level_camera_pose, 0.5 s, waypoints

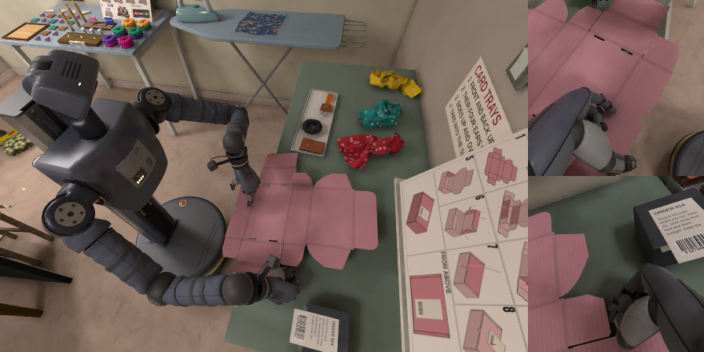R 39 773 176, 25 70 67, 73 32 -60, 0, tips 21 44 80, 17 48 124, 6 44 74, -10 40 66, -22 39 60. L -130 790 448, -32 95 1, -69 -24 69, 48, tips 15 -3 125, 15 -90 126, 6 -43 74, -10 -40 66, -22 -39 60. Base. Camera 1605, -5 83 56, 100 6 0
R510693294525570567573532440000t500500500i500500500m500500500r500500500l500500500 L467697362468595501431476569048t500500500i500500500m500500500r500500500l500500500 B500500500

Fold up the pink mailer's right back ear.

R511696299514569571580534450000i500501500r500500501 L470693359468595501431476569049i500499500
